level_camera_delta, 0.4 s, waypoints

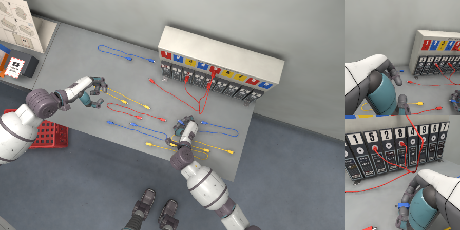R 33 1265 162, -36 81 47, 79 0 61, 2, tips 24 41 133, 27 70 135, 9 55 80. L -303 1019 241, 57 80 -19, -24 -7 -97, 13, tips 24 -34 134, 26 -82 135, 9 -54 93. Base. Camera 1286, -1 99 15, 100 1 0

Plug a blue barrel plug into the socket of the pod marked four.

R500489501500500500498t500503499i500497499m500499503 L500500500500500500501t500500500i500500500m500500500 B500500500
